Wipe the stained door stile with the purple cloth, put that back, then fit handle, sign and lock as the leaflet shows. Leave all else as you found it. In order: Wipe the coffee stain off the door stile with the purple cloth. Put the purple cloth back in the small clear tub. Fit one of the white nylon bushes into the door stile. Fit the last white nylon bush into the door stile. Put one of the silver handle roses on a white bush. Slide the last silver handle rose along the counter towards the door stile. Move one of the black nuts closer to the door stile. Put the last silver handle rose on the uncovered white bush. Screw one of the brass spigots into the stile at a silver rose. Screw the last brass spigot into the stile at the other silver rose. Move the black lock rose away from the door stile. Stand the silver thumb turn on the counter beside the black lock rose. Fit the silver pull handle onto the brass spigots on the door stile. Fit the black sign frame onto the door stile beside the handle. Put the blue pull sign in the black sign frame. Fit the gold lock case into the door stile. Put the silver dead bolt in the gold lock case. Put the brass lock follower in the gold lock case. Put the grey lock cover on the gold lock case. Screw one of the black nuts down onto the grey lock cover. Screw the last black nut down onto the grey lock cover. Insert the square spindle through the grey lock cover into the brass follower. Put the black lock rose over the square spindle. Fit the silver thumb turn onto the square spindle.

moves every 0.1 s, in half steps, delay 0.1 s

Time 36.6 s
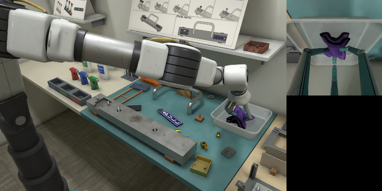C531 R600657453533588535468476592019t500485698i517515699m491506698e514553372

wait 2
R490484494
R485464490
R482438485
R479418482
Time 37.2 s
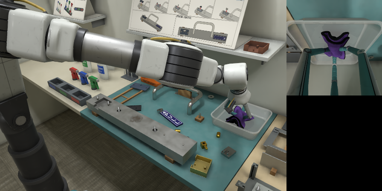C531 R599653452533588534468476592018t500485698i517515699m492506698e514550368

R470408482
R457406485498500501500e502450442
R433412491496500505500
R408420498493498508500
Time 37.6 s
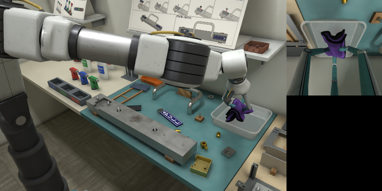C531 R594641450533588534468477592018t500485698i517515699m492506698e515545360

R384434504490498510500
R371442509486500512500
R364448510486500512500
R364450513487500514500
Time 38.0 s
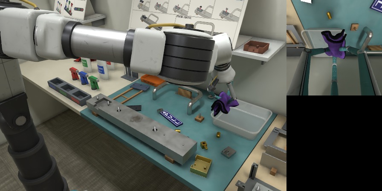C531 R573629450527592528470481593018t500485698i517515699m492506697e514537350

R362454509487500514500
R362460509485500515500
R359468509485500515500e503486505
R358478507485498515500e504490511
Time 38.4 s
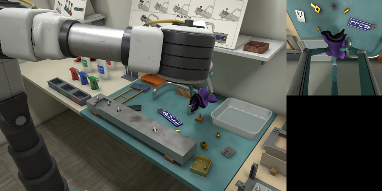C531 R550623451520596521471485595018t500485698i517515699m493506697e514535349

R356492503487498514500e503494510
R355500502487500514500e504500516
R356508499486500512500
R356510499486500512500
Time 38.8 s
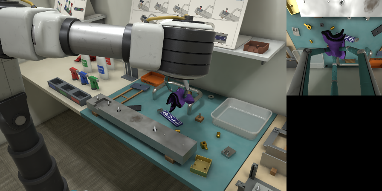C531 R529623451514598515471490595017t500485698i517514699m493505697e514535350

R356512499486500512500
R356512499487500514500
R356512499487500514500
R360512499487500514500
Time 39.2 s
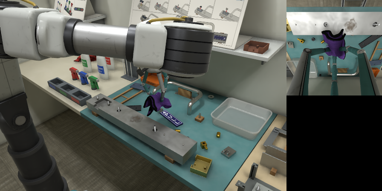C531 R503625451507600507472495596017t500485698i517514699m494505696e515537358

R376510499488500511500m534479480e506510549
R397508499490500510500
R428504501
R452502499
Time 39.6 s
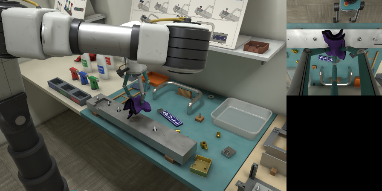C531 R485627450501600501472499596017t500485698i516514699m494505696e516539366

R474500498497500504500
hold
hold
hold
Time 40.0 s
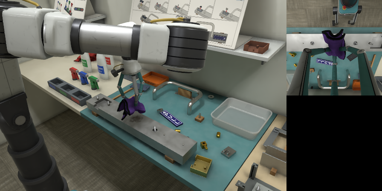C531 R482628450500600500472500596017t500485698i516514699m494505696e516540367

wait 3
R498500501
hold
hold
R497498499
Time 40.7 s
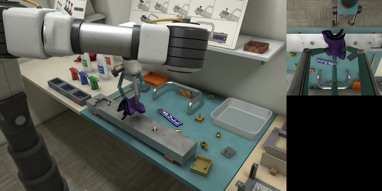C531 R482628450500600500472500596017t500485698i516514699m494505696e516540367

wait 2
R490514507
R484534513
R479556516
R485566510
